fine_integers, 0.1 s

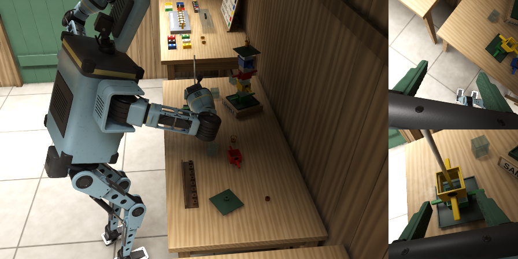R 527 16 908, 39 67 -64, 85 -53 -3, 72. L 356 396 1222, 44 -1 -90, -1 -100 1, 80. Base. Camera -293 -1408 1968, 39 69 -61, 86 -50 -1
52727,1606,90805,-21959,-12005,-10064,7228,35643,39575,122241,30530,-78,7089,8030,0,0,0

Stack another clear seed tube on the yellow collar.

51162,-2901,92080,-21884,-10752,-9959,7228,35635,39565,122261,30535,-75,7090,8030,-10,5,-1
